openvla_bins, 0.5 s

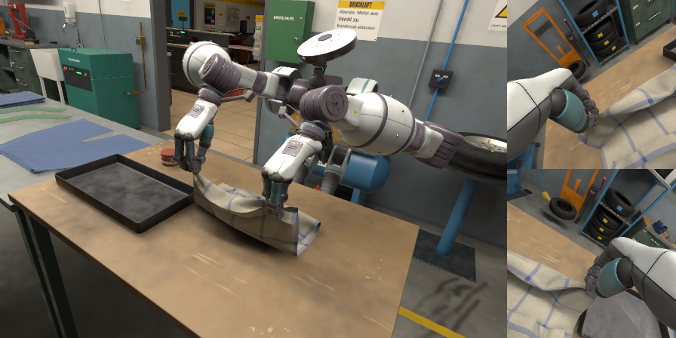R -153 -7 787, -8 89 44, -58 32 -75, 0, tips 21 53 153, 30 67 154, 6 64 154. L 52 86 685, -9 90 43, 57 -31 76, 0, tips 21 -45 154, 30 -64 155, 6 -63 155. Base. Camera 515, 7 -90 -43

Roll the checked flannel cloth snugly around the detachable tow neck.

177 85 181 128 128 128 0 128 128 128 128 128 128 128 128 128 168 95 173 128 128 128 0 128 128 128 128 128 128 128 128 128 128 128 128
